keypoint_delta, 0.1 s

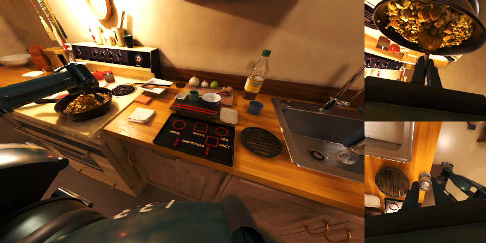R 410 235 165, 0 100 1, 8 1 -100, 28. L -478 285 534, -62 57 54, -65 2 -76, 8. Base. Head 20 42. Camera 422, 0 67 74, 100 0 0

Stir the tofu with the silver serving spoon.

R500500500500499491499499509 L466500493505502504495502492 B500500500
